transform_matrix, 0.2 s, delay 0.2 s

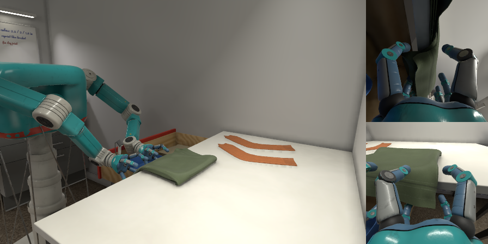R 567 -15 795, 99 -7 -9, -12 -70 -70, 82, tips 0 -49 123, 47 0 123, 0 46 123, -47 0 123. L 595 117 797, 94 -33 -9, 29 65 70, 83, tips 0 46 124, 50 0 123, 0 -50 123, -47 0 123. Base. Camera 1026 -749 1177, -35 91 -21, 93 36 2
right matrix: 0.011 -0.116 0.993 0.567 -0.705 -0.705 -0.074 -0.015 0.709 -0.700 -0.090 0.795; gripper: 0.082; thumb: 0.000 -0.049 0.123; index: 0.047 0.000 0.123; middle: 0.000 0.046 0.123; ring: -0.047 0.000 0.123
left matrix: 0.170 0.291 0.942 0.595 0.683 0.654 -0.325 0.117 -0.710 0.698 -0.088 0.797; gripper: 0.083; thumb: 0.000 0.046 0.124; index: 0.050 0.000 0.123; middle: 0.000 -0.050 0.123; ring: -0.047 0.000 0.123
base: 0.000 0.000 0.000

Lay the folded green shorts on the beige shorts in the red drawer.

right matrix: 0.011 -0.116 0.993 0.566 -0.706 -0.705 -0.074 -0.013 0.709 -0.700 -0.089 0.800; gripper: 0.067; thumb: 0.000 -0.041 0.123; index: 0.039 0.000 0.123; middle: 0.000 0.039 0.123; ring: -0.040 0.000 0.123
left matrix: 0.170 0.290 0.942 0.593 0.683 0.654 -0.325 0.116 -0.710 0.698 -0.088 0.803; gripper: 0.066; thumb: 0.000 0.038 0.124; index: 0.040 0.000 0.123; middle: 0.000 -0.041 0.123; ring: -0.039 0.000 0.123
